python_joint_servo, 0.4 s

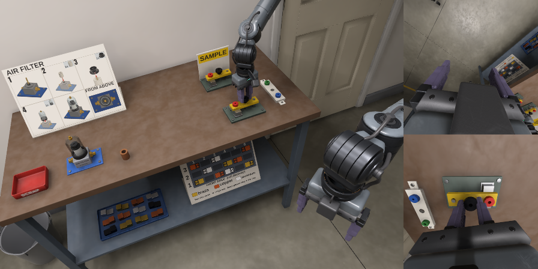R joints -52 9 14 99 -24 -47 127, 44 -357 76, 0 0 -100, 94 -35 0, 29. L joints 11 -2 -14 92 1 -103 12, 483 141 283, 0 0 -100, 0 -100 0, 94. Torso joints 786. Base. Camera 839 172 882, -48 -49 -73, -63 77 -10
right.servo_j([-0.901, 0.165, 0.238, 1.736, -0.425, -0.815, 2.219])
right.gripper.move(0.029)
left.servo_j([0.190, -0.041, -0.238, 1.598, 0.025, -1.792, 0.217])
left.gripper.move(0.094)
torso.move(0.786)
base.move(0.000, 0.000, 0.000)

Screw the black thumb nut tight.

right.servo_j([-0.834, -0.094, 0.454, 1.737, -0.431, -0.887, 2.587])
right.gripper.move(0.000)
left.servo_j([0.190, -0.041, -0.239, 1.598, 0.025, -1.792, 0.218])
